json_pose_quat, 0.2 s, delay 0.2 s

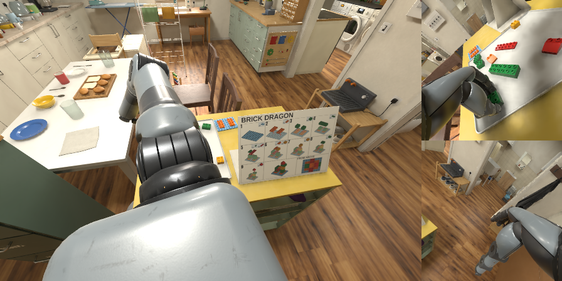R 617 -34 1320, 0 0 -100, 100 0 0, 96, tips 17 -13 122, 29 106 123, 6 107 125, -18 107 121. L 36 728 888, -1 -1 -100, -99 14 1, 28, tips 16 -23 124, 25 -67 126, 6 -68 126, -13 -40 66. Base. Head 71 49. Camera 76 74 1509, 21 62 -75, 95 -33 0
{"right": {"position": [0.617, -0.034, 1.320], "rotation": [0.001, 0.707, 0.707, 0.000], "gripper": 0.096, "thumb": [0.017, -0.013, 0.122], "index": [0.029, 0.106, 0.123], "middle": [0.006, 0.107, 0.125], "ring": [-0.018, 0.107, 0.121]}, "left": {"position": [0.036, 0.728, 0.888], "rotation": [0.009, 0.655, -0.755, 0.000], "gripper": 0.028, "thumb": [0.016, -0.023, 0.124], "index": [0.025, -0.067, 0.126], "middle": [0.006, -0.068, 0.126], "ring": [-0.013, -0.040, 0.066]}, "base": [0.000, 0.000, 0.000], "head": [1.238, 0.854]}

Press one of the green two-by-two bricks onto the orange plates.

{"right": {"index": [0.029, 0.106, 0.124]}, "left": {"position": [0.036, 0.727, 0.892], "rotation": [0.010, 0.655, -0.755, 0.000], "gripper": 0.011, "thumb": [0.020, -0.051, 0.115], "index": [0.024, -0.055, 0.121], "middle": [0.006, -0.055, 0.119], "ring": [-0.013, -0.040, 0.062]}}
